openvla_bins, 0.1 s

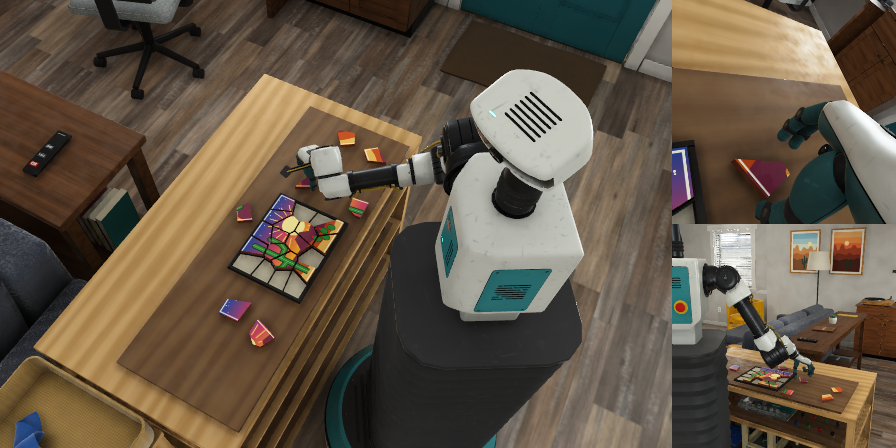R -80 -138 1717, -3 52 86, -35 -81 48, 65, tips 15 7 124, 23 86 125, 6 86 125, -10 40 66, -21 39 60. Base. Camera 1428, 2 -54 -84

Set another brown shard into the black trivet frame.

128 131 132 128 128 128 147 128 129 128 128 127 128 128 127 128 128 128 128 128 128 128 128 128 128
